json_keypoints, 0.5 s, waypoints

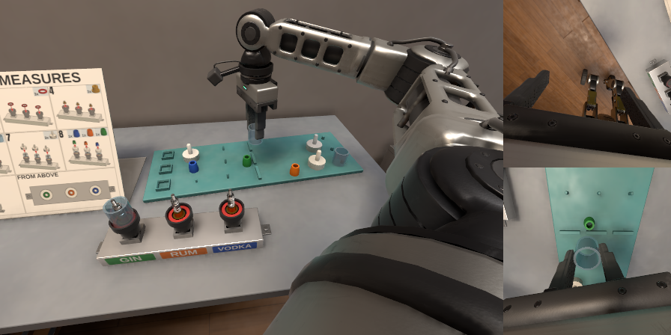R 408 -413 1005, 0 -1 -100, 92 -38 1, 36. L 452 251 1178, 0 0 -100, 0 -100 0, 110. Base. Head -47 41. Camera 97 -62 1284, 51 -56 -65, -74 -68 0
{"right": {"points": [407.9, -412.2, 1124.6, 382.6, -402.3, 1004.4, 434.4, -423.9, 1004.8]}, "left": {"points": [451.9, 250.6, 1298.4, 451.9, 185.5, 1178.5, 451.8, 315.5, 1178.4]}, "base": [0.0, 0.0, 0.000], "head": [-0.826, 0.709]}

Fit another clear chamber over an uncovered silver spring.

{"right": {"points": [376.9, -236.7, 1168.0, 352.4, -226.5, 1048.1, 401.4, -246.8, 1048.0]}, "left": {"points": [451.8, 250.8, 1298.4, 451.9, 185.7, 1178.5, 451.8, 315.7, 1178.3]}, "base": [-0.2, 0.0, 0.000]}
